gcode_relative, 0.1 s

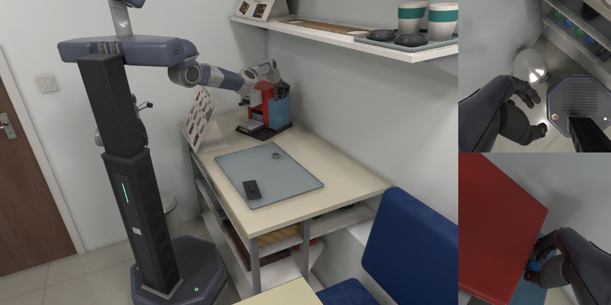R 727 -340 179, -7 4 -100, 93 -35 -8, 13, tips 14 30 127, 25 58 125, 6 60 124, -10 42 57, -22 42 52. L 219 245 69, -51 -44 -74, -64 -38 67, 34, tips 15 -22 124, 24 -71 125, 7 -71 125, -10 -40 66, -22 -39 59. Base. Camera -915 -952 827, 75 45 -48, 46 -88 -9

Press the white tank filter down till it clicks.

T1 G91 G1 X2.8 Y-0.1 Z6.7 A-0.1 B-0.4 C0.1 S0.0
T1 M100 (little) -0.5 0.4 -1.1
T2 G91 G1 X0.4 Y-0.2 Z-0.1 A0.0 B0.0 C0.0 S33.8
